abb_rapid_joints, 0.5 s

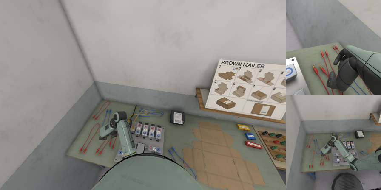R joints -28 8 102 38 -102 -73, 393 308 79, 0 0 -100, -38 93 0, 16, tips 22 32 129, 23 81 131, 8 52 90, -13 49 80. Torso joints 771. Base. Head 7 46. Camera 110 10 893, 69 8 -72, 11 -99 0
MoveAbsJ [-28.0,7.9,102.1,37.7,-102.3,-73.2], vmax, fine, tool0;
g_MoveTo 15.7;
Set_thumb [22.3,31.7,128.8];
Set_index [23.1,80.8,130.7];
Set_middle [8.0,52.2,89.5];
Set_ring [-13.2,48.8,79.7];
Set_torso [771.3];
Set_base [0.0,0.0,0.0];
Set_head [6.6,45.9];

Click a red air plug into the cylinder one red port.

MoveAbsJ [-27.8,7.6,99.2,38.2,-102.6,-72.1], vmax, fine, tool0;
g_MoveTo 16.0;
Set_thumb [22.3,31.6,128.8];
Set_index [22.9,81.7,130.7];
Set_middle [7.5,51.7,89.0];
Set_ring [-13.2,48.8,79.8];
